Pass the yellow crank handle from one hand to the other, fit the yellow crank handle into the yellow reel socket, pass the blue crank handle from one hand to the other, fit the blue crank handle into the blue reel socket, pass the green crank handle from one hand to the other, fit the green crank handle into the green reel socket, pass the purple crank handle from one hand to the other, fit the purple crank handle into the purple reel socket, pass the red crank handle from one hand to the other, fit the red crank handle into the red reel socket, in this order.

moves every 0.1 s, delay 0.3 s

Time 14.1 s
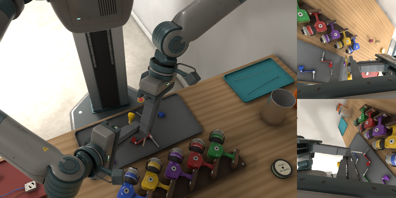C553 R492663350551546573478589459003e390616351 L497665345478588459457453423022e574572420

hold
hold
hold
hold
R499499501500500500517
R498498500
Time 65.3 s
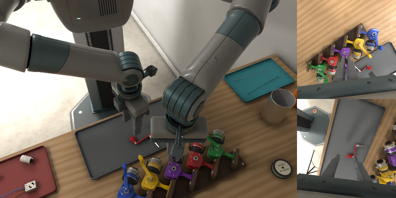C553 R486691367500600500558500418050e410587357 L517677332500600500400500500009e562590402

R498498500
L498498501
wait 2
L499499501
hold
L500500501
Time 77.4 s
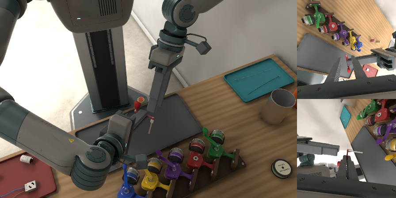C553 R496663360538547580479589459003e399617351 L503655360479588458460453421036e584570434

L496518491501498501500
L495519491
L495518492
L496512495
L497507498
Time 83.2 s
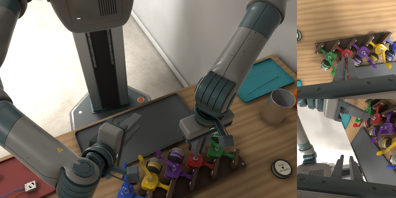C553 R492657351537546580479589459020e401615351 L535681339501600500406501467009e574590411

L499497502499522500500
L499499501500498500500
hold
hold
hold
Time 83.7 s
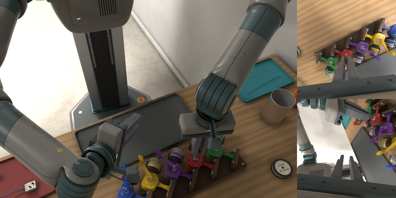C553 R491657350537546580479589459020e401615351 L535682339500600500401500488010e575591412

hold
L499502501500495500500
L499506501500491500500
L499511501500490500500
L499514501500492500500
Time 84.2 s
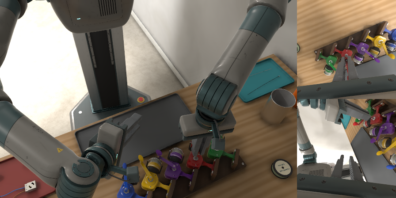C553 R491657350537546580479589459020e401615351 L535682339500600500402500479009e575591411

L499515501500495500500
L499516501
L499514501
L499513501
L499509501
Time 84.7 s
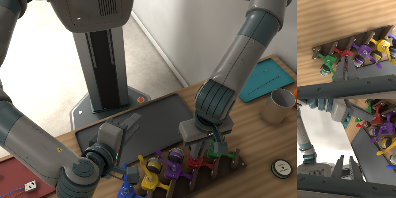C553 R491657351537546580479589459020e401615351 L535687339500600500405500468009e575594410

L499506501
L499503501
L499501501
hold
hold
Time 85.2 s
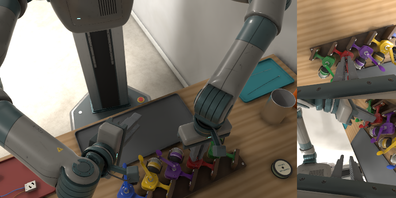C553 R491657351537546580479589459020e401615351 L535690339500600500405500468009e575595410

hold
L499500501500500500515
L499499501
L499498501
L499494501
L499484502
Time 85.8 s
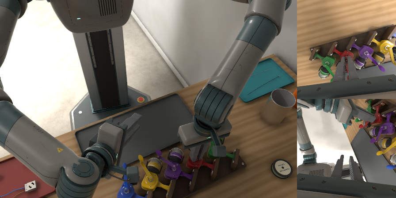C553 R491657350537546580479589459020e401615351 L535690339500600500405500468024e575596410

L500473502
L501463504
L504457506
L508456512e505477514
L512455517500500500512
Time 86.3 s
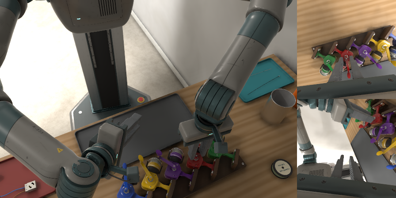C553 R492657351537546580479589459020e401615351 L535683339500600500405500468024e575592412

L515456521
L515457522
L512466517
L508476513
L504487507
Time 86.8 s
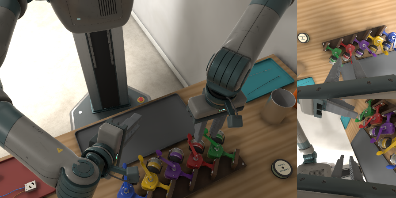C553 R492657351537546580479589459020e401615351 L540664346500600500405500468036e580582421

hold
L500497501
hold
hold
hold
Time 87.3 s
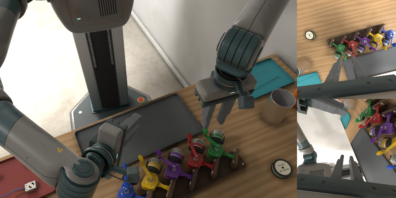C553 R492657350537546580479589459020e401616351 L543658349500600500405500468036e582579424

hold
hold
hold
hold
hold
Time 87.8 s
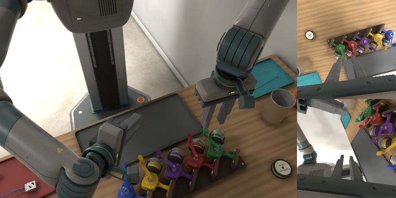C553 R492657351537546580479589459020e401615351 L543658349500600500405500468036e582579424

hold
hold
hold
hold
hold
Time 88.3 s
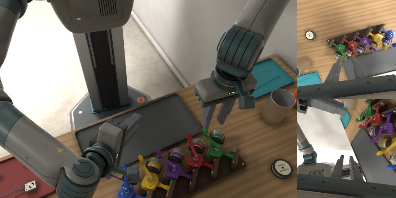C553 R492657351537546580479589459020e401615351 L543658349500600500405500468036e582579424

done
